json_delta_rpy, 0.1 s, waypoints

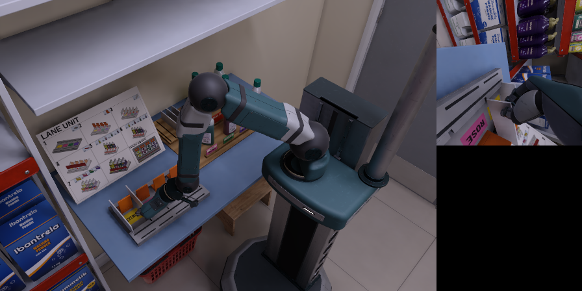R 439 -345 936, -3 -65 -76, 99 6 -9, 0, tips 15 41 124, 21 53 125, 4 53 125. Base. Camera 753 349 2022, -48 -50 -72, -73 69 1

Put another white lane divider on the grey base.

{"arm": {"position": {"x": 1.4, "y": 0.0, "z": -5.1}, "rotation": {"roll": -0.2, "pitch": 0.5, "yaw": 0.5}, "thumb": {"thumb_x": 5.2, "thumb_y": 37.1, "thumb_z": -21.1}, "index": {"index_x": -2.9, "index_y": -29.4, "index_z": -17.5}, "middle": {"middle_x": 1.1, "middle_y": -16.3, "middle_z": -9.6}}, "base": {"forward": 0.1, "left": 0.0, "turn_left": 0.0}}
